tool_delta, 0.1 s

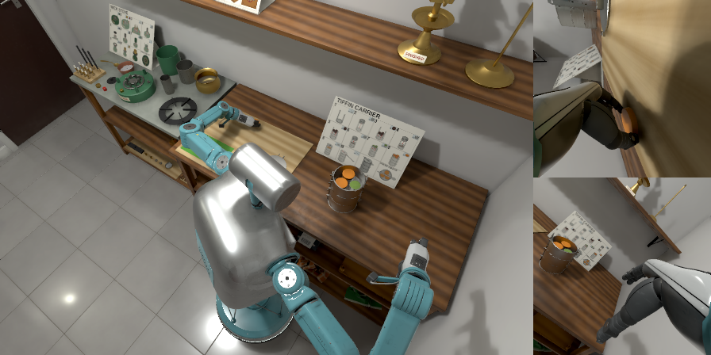R 349 879 300, 15 97 22, 54 -26 80, 96, tips 15 -12 123, 21 106 124, 4 106 125. L -127 1273 1227, 36 72 60, -85 -1 53, 30, tips 15 -15 124, 15 -76 125, 6 -43 69. Base. Camera 1296, -4 83 56, 100 5 0

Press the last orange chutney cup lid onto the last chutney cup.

R500500500 L500500500500500500486t501484498i501515497m500500498 B500500500
